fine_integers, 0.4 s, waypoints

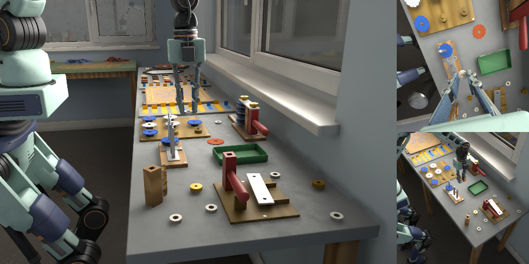R 479 -108 155, 1 -1 -100, 100 1 1, 23. Base. Camera 366 -1000 384, 15 93 -33, 99 -16 -1
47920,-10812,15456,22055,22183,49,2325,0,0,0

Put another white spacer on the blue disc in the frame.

43271,-3544,15013,22131,22226,72,1841,14,-6,3
